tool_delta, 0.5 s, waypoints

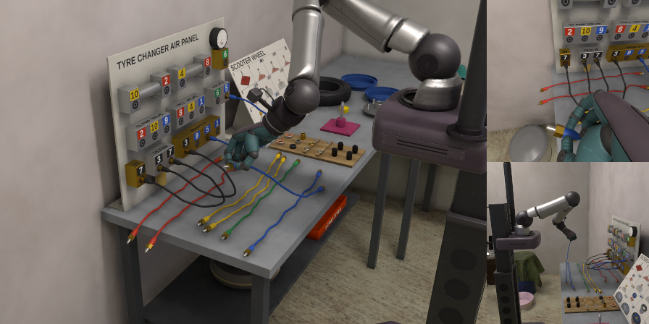R -19 590 1137, -36 84 -40, -56 15 82, 1, tips 17 34 106, 19 57 107, 7 45 63, -10 43 56, -22 42 51. Base. Camera 1616, 0 45 89, 100 -1 0

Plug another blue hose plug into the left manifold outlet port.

R507622470474510540499t503507497i501494498m500500501r500500500l500501499 B500500500
